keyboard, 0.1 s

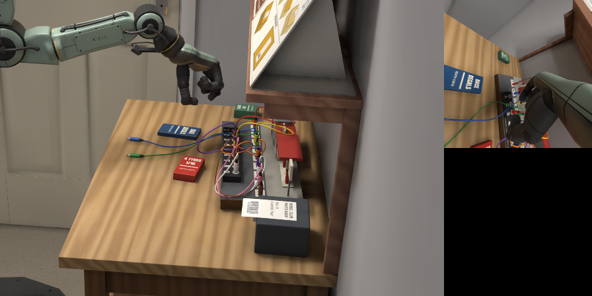R -7 730 1761, 28 91 -31, 75 0 67, 22, tips 22 28 129, 22 85 130, 8 53 90, -13 48 80. Camera 866, 2 44 90, 100 -5 0

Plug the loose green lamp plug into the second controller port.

> a10 f4 s5 i3 q4 j3 x1
